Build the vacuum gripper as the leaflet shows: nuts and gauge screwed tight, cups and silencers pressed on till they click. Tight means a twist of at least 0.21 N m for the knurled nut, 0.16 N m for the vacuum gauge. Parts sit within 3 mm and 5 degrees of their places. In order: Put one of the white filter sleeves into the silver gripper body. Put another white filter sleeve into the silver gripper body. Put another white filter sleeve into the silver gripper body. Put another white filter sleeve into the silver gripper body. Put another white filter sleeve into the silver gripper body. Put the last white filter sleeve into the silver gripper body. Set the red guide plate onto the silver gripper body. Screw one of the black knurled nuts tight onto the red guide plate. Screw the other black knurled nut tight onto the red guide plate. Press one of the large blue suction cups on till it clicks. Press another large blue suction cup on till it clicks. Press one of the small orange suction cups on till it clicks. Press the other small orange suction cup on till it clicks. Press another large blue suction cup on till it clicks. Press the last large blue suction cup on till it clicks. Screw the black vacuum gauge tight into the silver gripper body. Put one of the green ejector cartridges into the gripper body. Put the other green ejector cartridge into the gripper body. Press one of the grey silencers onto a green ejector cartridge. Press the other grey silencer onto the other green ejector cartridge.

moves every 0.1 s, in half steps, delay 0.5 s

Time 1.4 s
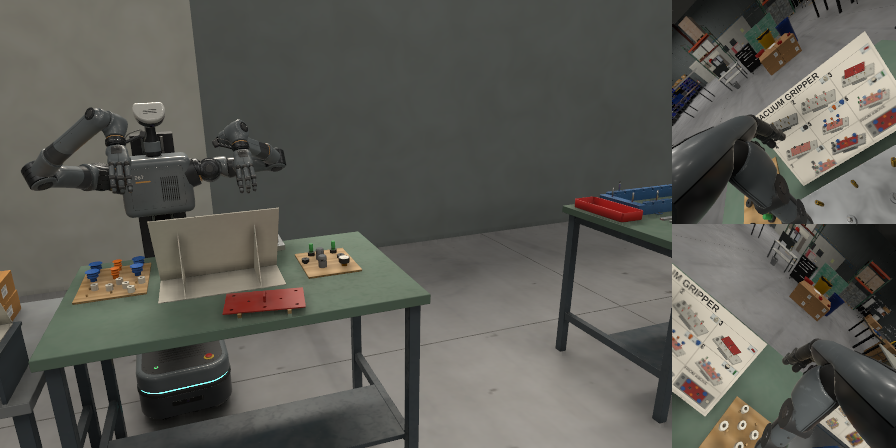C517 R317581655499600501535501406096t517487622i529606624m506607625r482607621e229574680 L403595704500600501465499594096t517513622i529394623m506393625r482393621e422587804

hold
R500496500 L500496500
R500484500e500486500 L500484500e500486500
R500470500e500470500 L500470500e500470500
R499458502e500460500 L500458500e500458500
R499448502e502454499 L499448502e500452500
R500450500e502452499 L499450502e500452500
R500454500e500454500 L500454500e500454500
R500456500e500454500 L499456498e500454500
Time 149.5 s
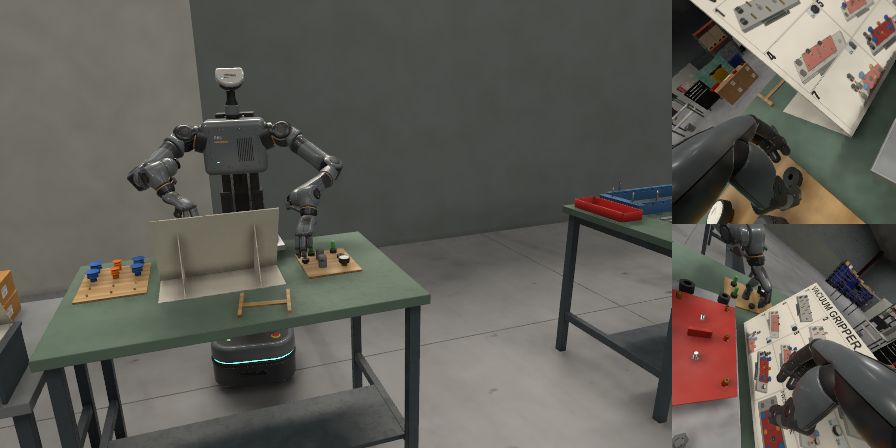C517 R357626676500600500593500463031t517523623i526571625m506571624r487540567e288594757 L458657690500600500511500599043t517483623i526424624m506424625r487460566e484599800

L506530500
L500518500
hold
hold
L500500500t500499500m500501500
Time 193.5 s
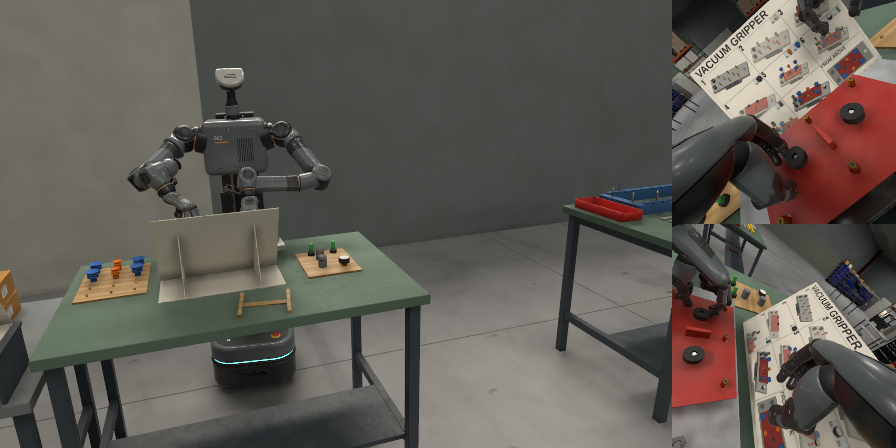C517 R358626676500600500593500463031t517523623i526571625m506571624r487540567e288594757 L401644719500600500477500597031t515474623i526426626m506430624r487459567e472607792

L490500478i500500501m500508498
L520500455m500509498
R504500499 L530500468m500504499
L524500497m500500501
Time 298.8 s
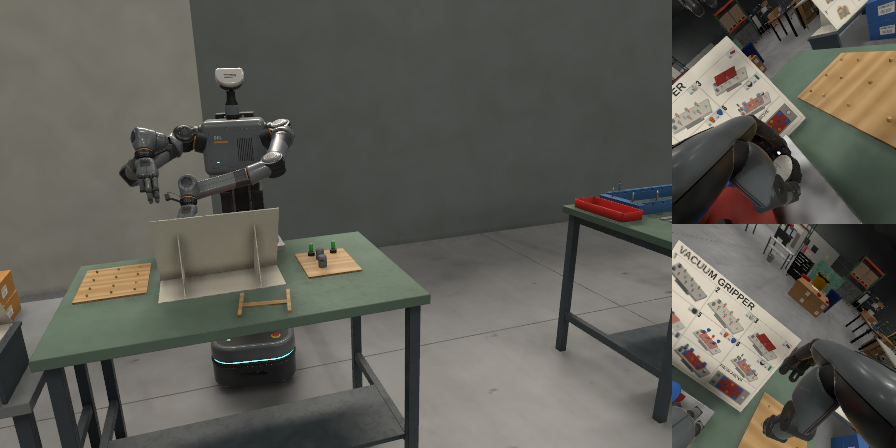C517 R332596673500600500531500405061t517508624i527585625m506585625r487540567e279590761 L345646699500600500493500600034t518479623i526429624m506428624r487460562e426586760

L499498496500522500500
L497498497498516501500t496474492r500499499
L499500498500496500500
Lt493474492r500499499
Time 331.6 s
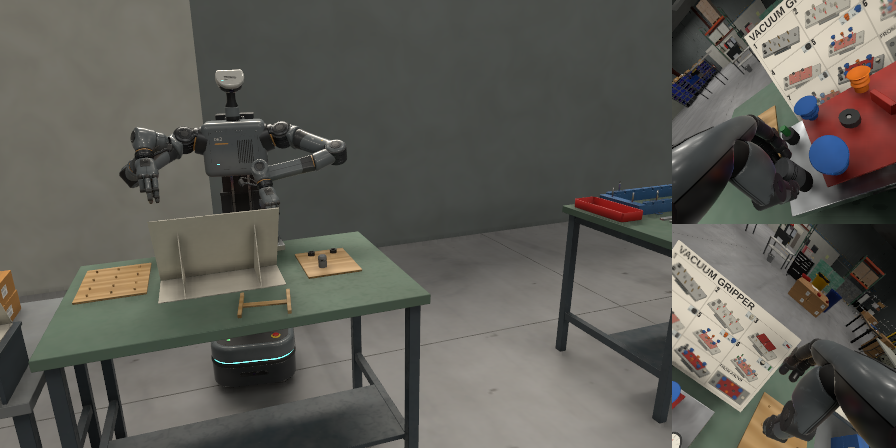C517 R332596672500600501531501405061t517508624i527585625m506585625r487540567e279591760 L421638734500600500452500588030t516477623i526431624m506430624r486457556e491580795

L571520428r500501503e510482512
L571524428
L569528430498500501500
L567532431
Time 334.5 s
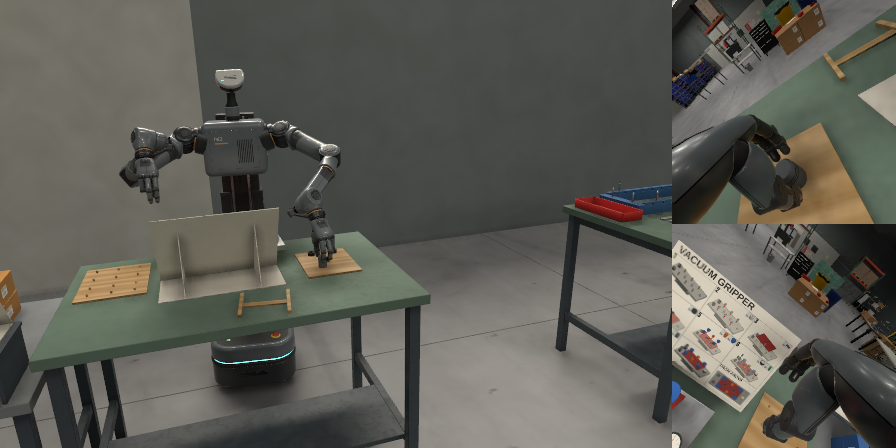C517 R332596672500600501531500405061t517508624i527585625m506585625r487540567e279591760 L475659679500600500453500588046t517484624i526423624m506422624r487460566e484584786

Lt500488500i499511500m500512500
Lt500489500i499511500m500511500
Lt500499500i500499500m500500499
Lt500493498i500500499m500502498r500500498
Lt501487496i500503498m500504497r500500497
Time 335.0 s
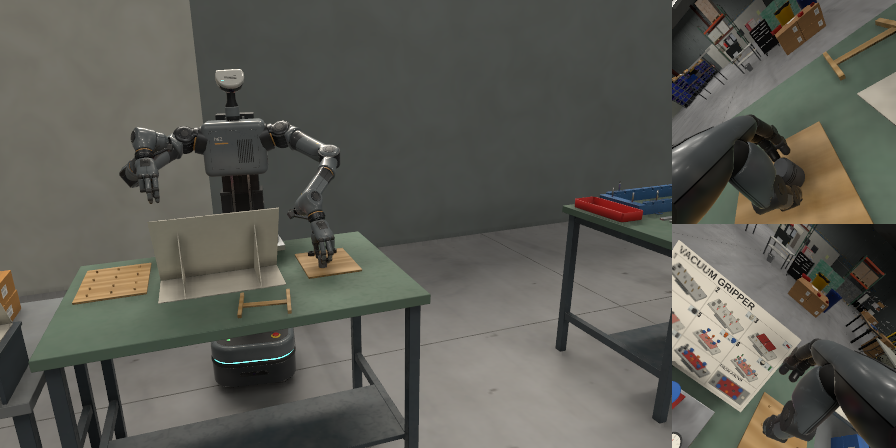C517 R332596672500600501531500405061t517508624i527585625m506585625r487540567e279591760 L475660679500600500453500588041t517482624i526425624m506424624r487460566e484584786

Lt501491497i500503499m500504498
Lt501491498i500506500m500507499r500500497
Li500506499r500500497
Lt500491498
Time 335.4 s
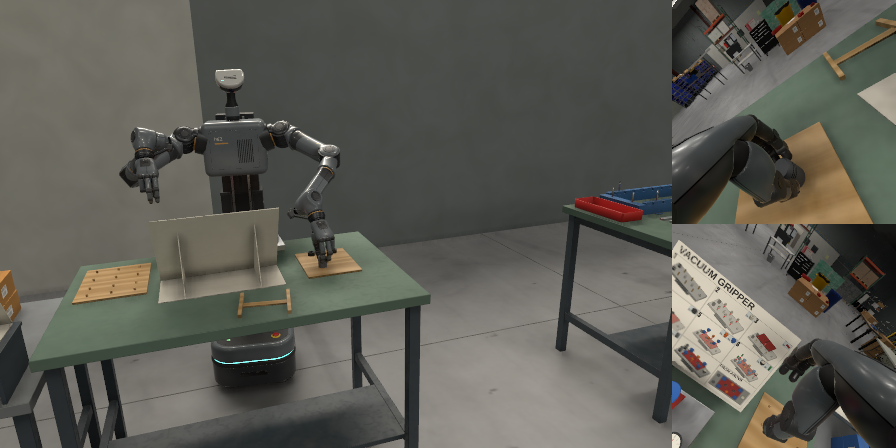C517 R332596673500600501531500405061t517508624i527585625m506585625r487540567e279591760 L475660679500600500453500588027t517475624i525432624m506431624r487460566e484584786

Li500504499m500506498r500500497
hold
L501488502501502502500
L497466503r500499498
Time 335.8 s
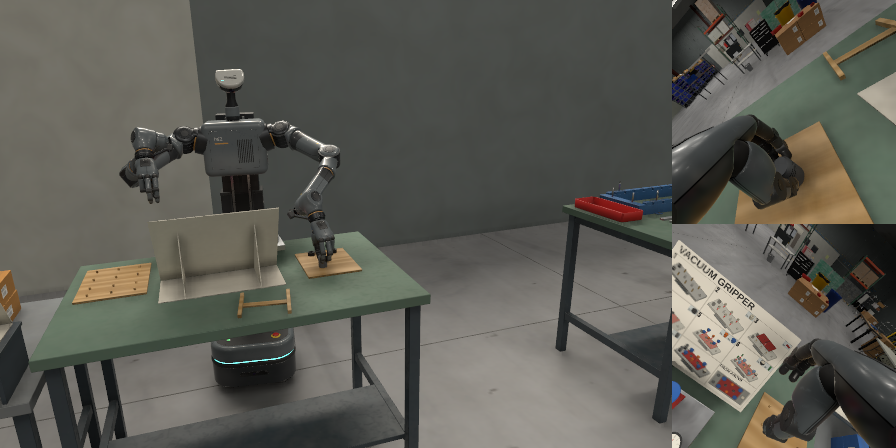C517 R332596672500600501531501405061t517508624i527585625m506585625r487540567e279591760 L475660679500600500453500588025t517473623i525433624m506432624r487460563e484584786

L483448513500508500500
L459440531500518500500e530462525
L438442545500526500500t501489498i500504499m500506498r500499499e532460530
L426446553500530500500t501487497i500505499m500507498e531460535
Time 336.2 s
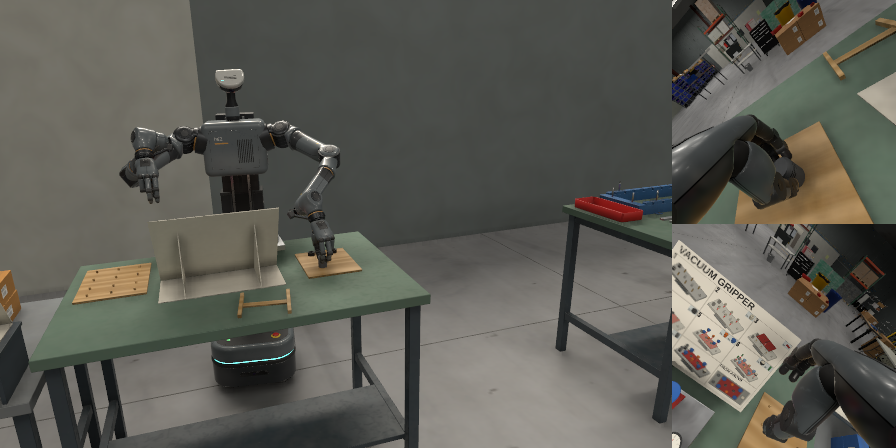C517 R332596672500600501531501405061t517508624i527585625m506585625r487540567e279591760 L475659679500600500453500588025t517474623i525433624m506432624r487460559e484583786

L420452556500532500500t501486496i500506498m500508497r500499499
L419454559502534499500t501485496r500499499
L419452557502536501500i500507498
L419452557502534501500
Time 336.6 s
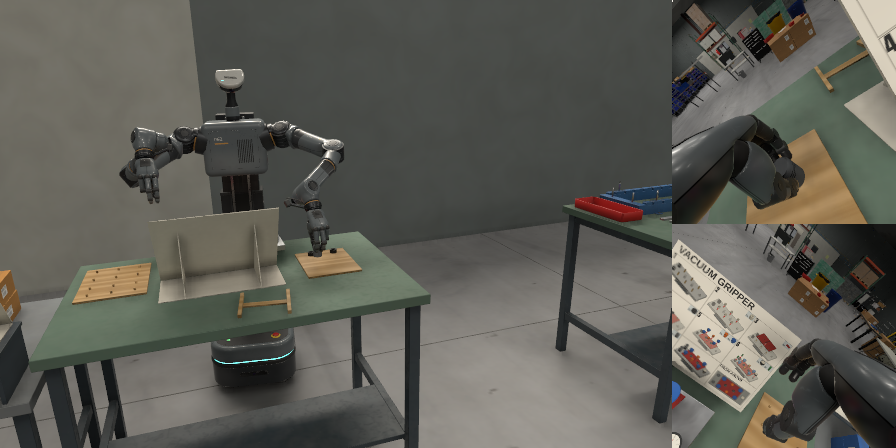C517 R332596672500600501531501405061t517508624i527585625m506585625r487540567e279591760 L467647685500600500464500593025t517474623i525433624m506432624r487459558e490576791

L420458556502532501500
L426468553502532501500
L434478546500530500500
L443490539500524500500
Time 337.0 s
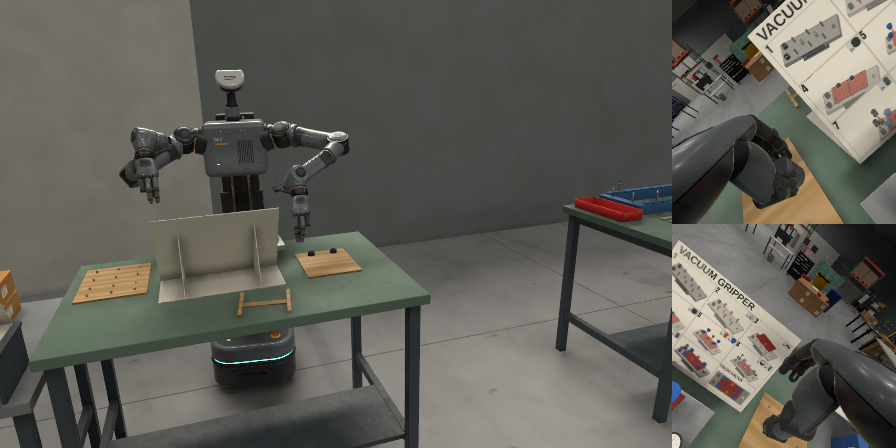C517 R332596672500600501531501405061t517508624i527585625m506585625r487540567e279591760 L450636697500600500488500599024t517473623i525434624m506432624r486457556e494570798

L459506531502518501500t501488497i500505499m500507497
L475520520502512501500t500490498m500506498e499500498
L486520510t500491498i500504499
hold
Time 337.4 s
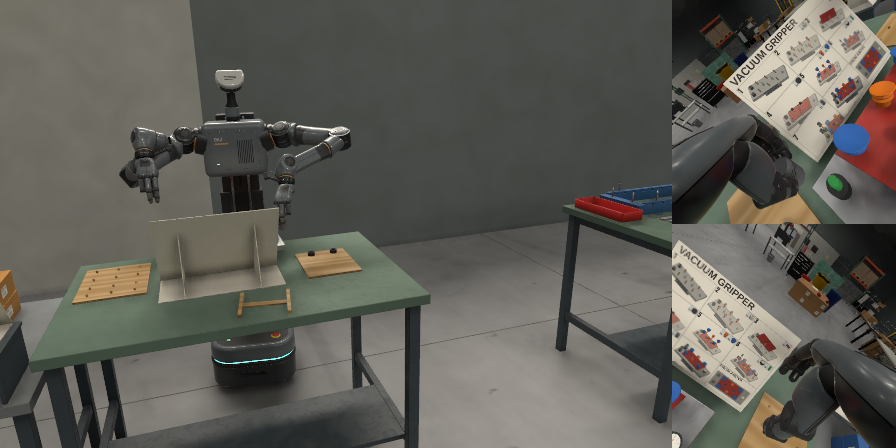C517 R332596673500600501531501405061t517508624i527585625m506585625r487540567e279591760 L435629707500600500509500600024t517473623i525434624m506433624r486457556e496566800

hold
L500500500
hold
L500502500
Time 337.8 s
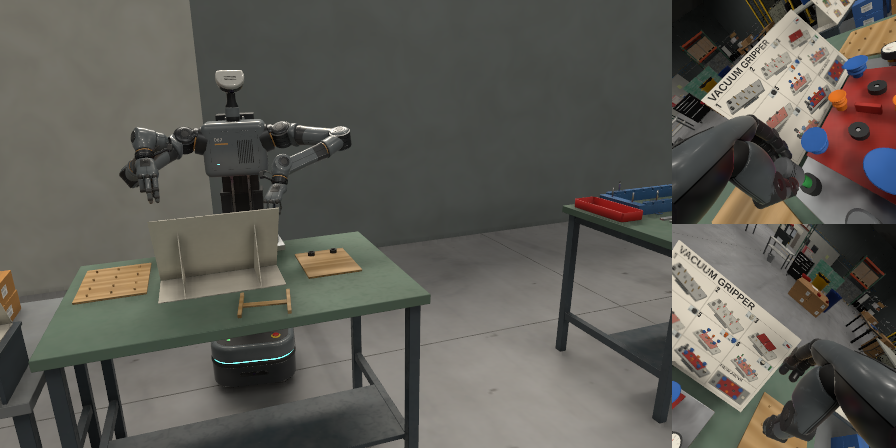C517 R332596673500600501531500405061t517508624i527585625m506585625r487540567e279591760 L428631713500600501521499598024t517473623i525433624m506432624r486457556e496566800

L502506501
L502510501
L501510502
L498510501
L500510500
L500510500
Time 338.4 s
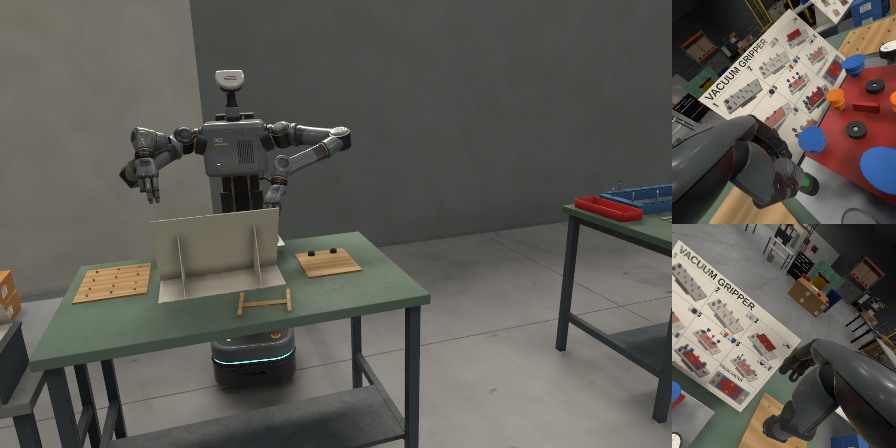C517 R332596672500600501531500405061t517508624i527585625m506585625r487540567e279591760 L427632713500600501521500598024t517474623i525433624m506432624r486457556e496567800

L500510500
L500512500
L500510500
L500510500
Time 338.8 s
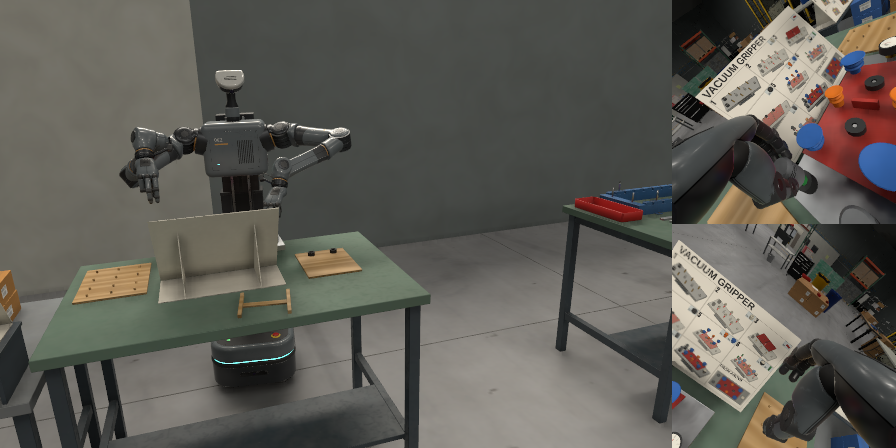C517 R332596672500600501531500405061t517508624i527585625m506585625r487540567e279591760 L427634713500600501521499598024t517474623i525434624m506432624r486457556e496568800

L500510500
L501510502
L501510502
L500510500
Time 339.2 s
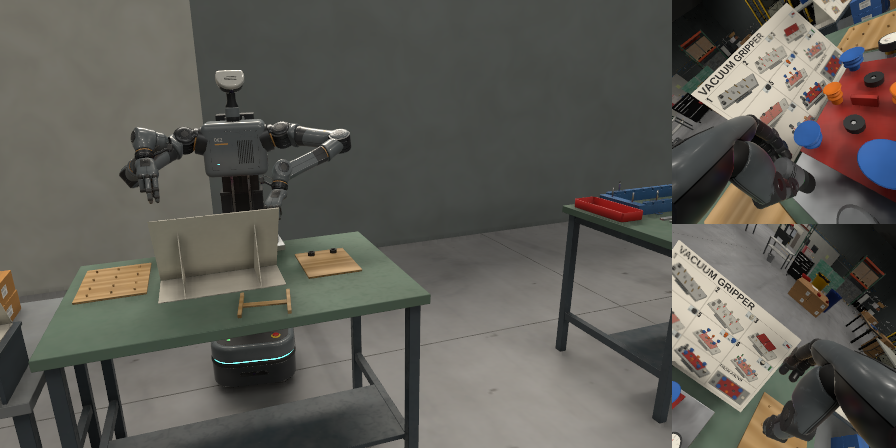C517 R332596672500600501531500405061t517508624i527585625m506585625r487540567e279591760 L427637713499600501521499598024t517474623i525434624m506432624r486457556e496569800

L500510500
L500510500t501488497m500506498
L502510499t501486497i500505499m500507498
L502500499t502485496i500506499m500508497
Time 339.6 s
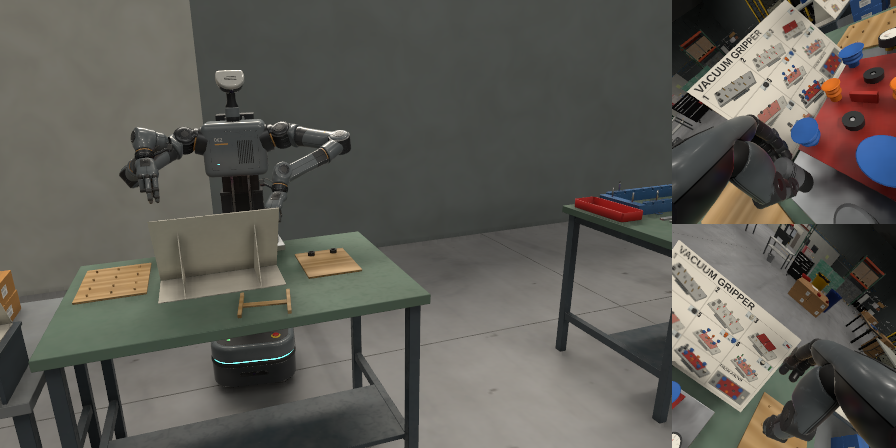C517 R332596672500600501531500405061t517508624i527585625m506585625r487540567e279591760 L427639713500600501521499598024t517474623i525434624m506432624r486457556e495570800

hold
hold
Lt501485496
hold
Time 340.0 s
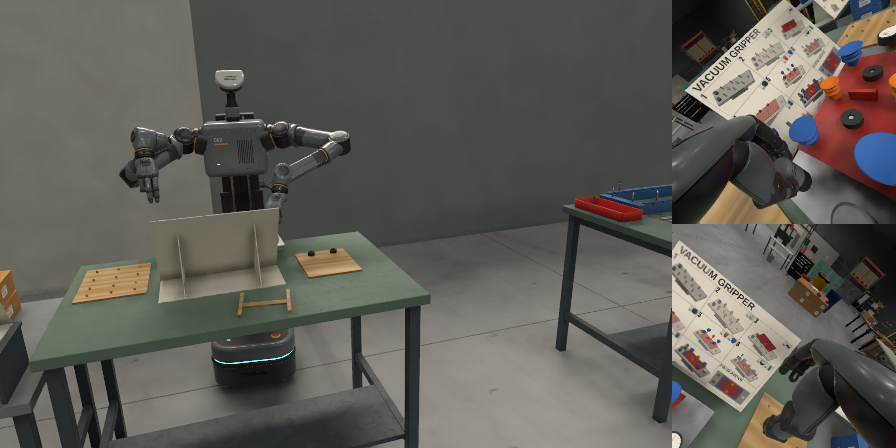C517 R332596673500600500531500405061t517508624i527585625m506585625r487540567e279591760 L427640713500600500521500598024t517474623i525434624m506433624r486457556e495571800

hold
Lt501491498i500504499m500505499
L500500500t500498500i500501500m500501500
L500498500t500501500i500499500m500499500
Lt500501500i500498500m500499500
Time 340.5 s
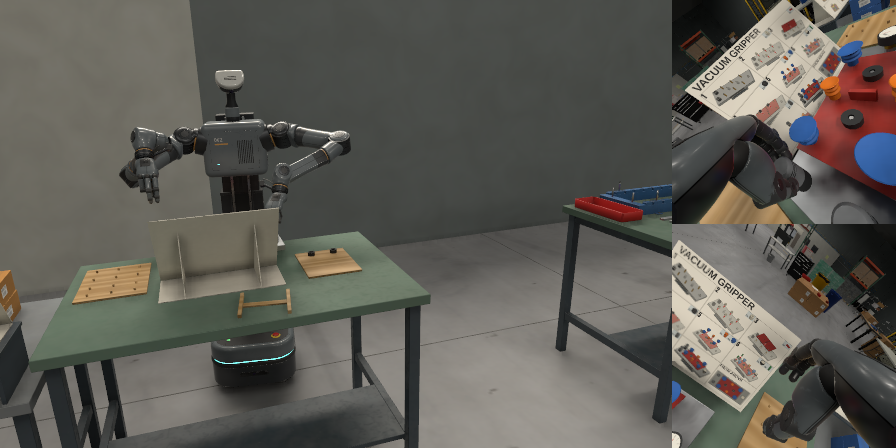C517 R332596672500600501531500405061t517508624i527585625m506585625r487540567e279591760 L427640713500600501521499598027t517475624i525433624m506432624r486457556e495571800

L500498500t500502500i500498500m500498500
L500492500t500502500i500497500m500497500
L500476500t500508500i501492500m500492500r500501503
L498456499r500501505
L484438496r500501505
L471426494t500502500r500501506
L462426490i500499500r500501505
L457434487r500501504
L459446487r500501503
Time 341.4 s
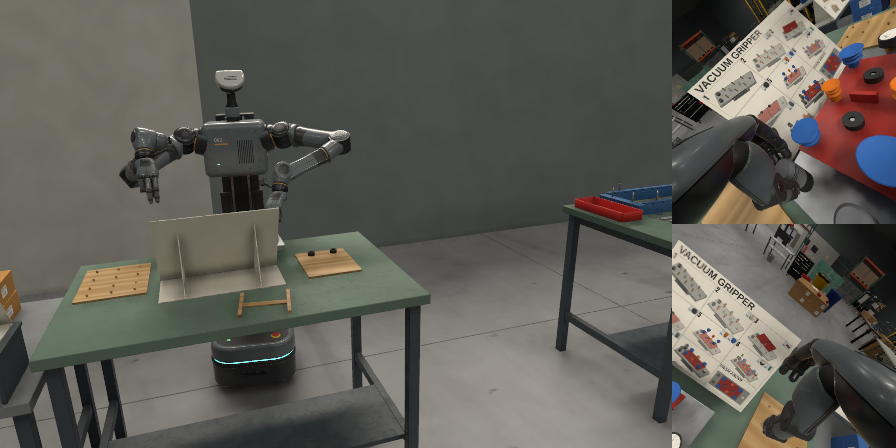C517 R333596672500600501531501405061t517508624i527585625m506585625r487540567e279591760 L427637713499600500521500598033t517478624i526429624m506428624r486457557e496570800

L464454490e485484469
L473472493498500499500r500500501
L481486493
L491496496500500500500
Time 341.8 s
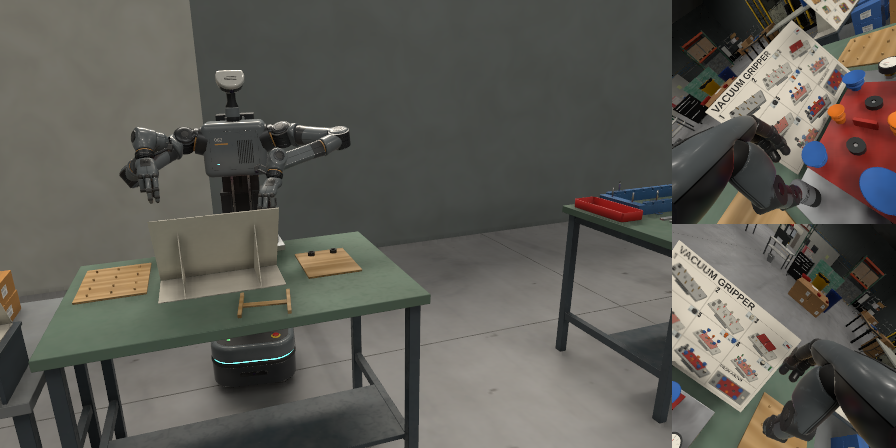C517 R332596673500600500531500405061t517508624i527585625m506585625r487540567e279591760 L421621711499600500521500598044t517483624i526424624m506423624r487459565e494564795

hold
L500500500
hold
hold
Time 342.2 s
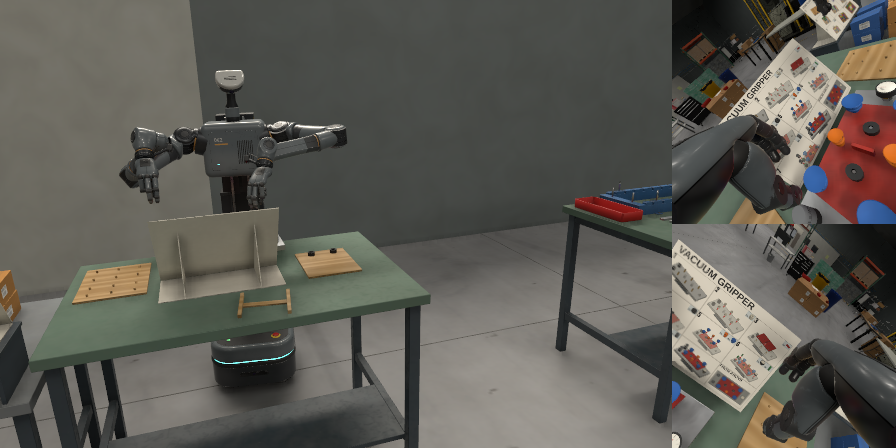C517 R332596672500600501531500405061t517508624i527585625m506585625r487540567e279591760 L414613709500600500521500598044t517483624i526423624m506423624r487460567e491562790

hold
hold
hold
hold
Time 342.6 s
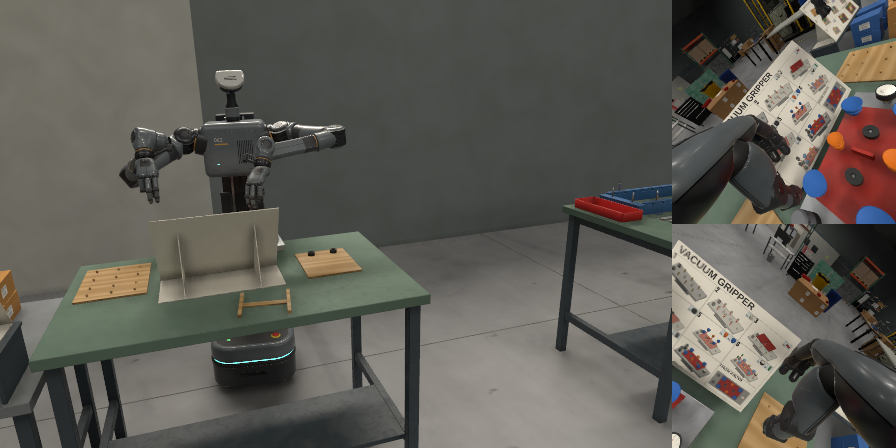C517 R332596672500600501531500405061t517508624i527585625m506585625r487540567e279591760 L413613708500600500521500598044t517483624i526423624m506423624r487460567e490562789

hold
hold
hold
hold
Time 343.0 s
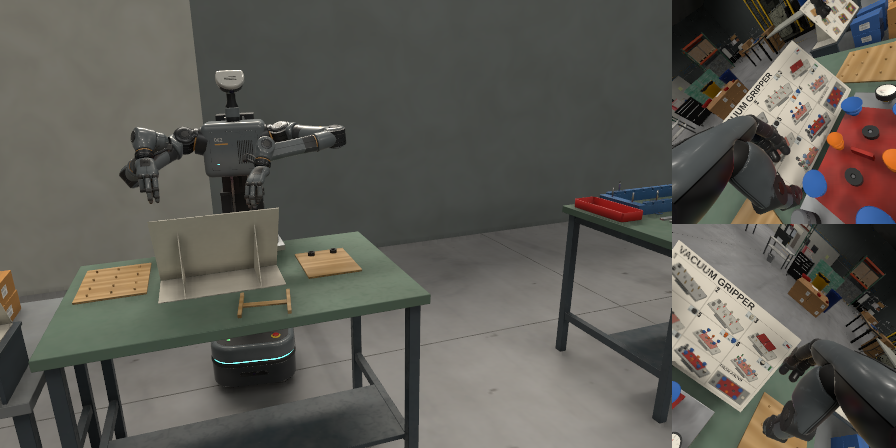C517 R332596672500600501531500405061t517508624i527585625m506585625r487540567e279591760 L413613708500600500521500598044t517483624i526423624m506423624r487460567e490562789

hold
hold
hold
hold
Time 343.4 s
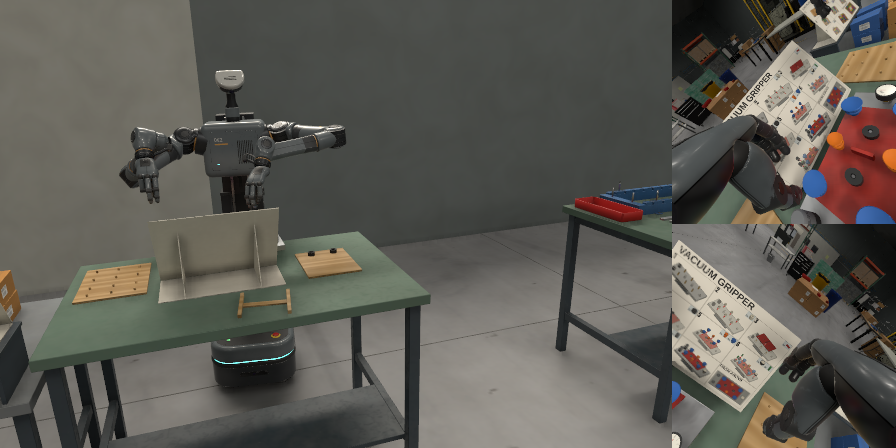C517 R332596672500600501531500405061t517508624i527585625m506585625r487540567e279591760 L413613708500600500521500598044t517483624i526423624m506423624r487460567e490562789

done
